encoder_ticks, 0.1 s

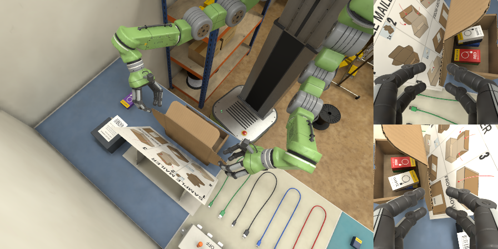R joints 7 65 16 29 85 -125 41, 741 -116 1037, 15 63 -76, 97 3 22, 32, tips 18 -24 147, 18 24 147, -18 24 147, -18 -24 147. L joints 19 24 57 43 88 -132 64, 669 235 1037, 40 -52 -76, -91 -36 -23, 32, tips 18 24 147, 18 -24 146, -18 -24 147, -18 24 147. Torso joints 646. Base. Camera 909 271 1763, -28 -30 -91, -76 65 2
2130,2782,2226,2374,3013,631,2511,32,18,-24,147,18,24,147,-18,24,147,-18,-24,147,2265,2323,2695,2538,3055,544,2772,32,18,24,147,18,-24,146,-18,-24,147,-18,24,147,646,0,0,2048

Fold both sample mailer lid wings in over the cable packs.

2126,2764,2234,2384,3010,635,2513,23,18,-19,147,18,19,147,-18,19,147,-18,-19,147,2259,2314,2691,2547,3045,555,2767,22,18,18,147,18,-19,146,-18,-19,147,-18,19,147,646,0,0,2048
